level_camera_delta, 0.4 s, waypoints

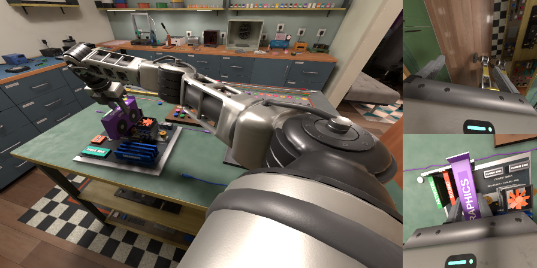R -314 302 504, 6 95 30, 98 0 -20, 34. L -500 119 -204, 0 100 0, 57 0 82, 110. Base. Head -55 40. Camera 437, 0 64 77, 100 0 0

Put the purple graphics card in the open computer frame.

R500507500500500500490 L500500499 B500500500
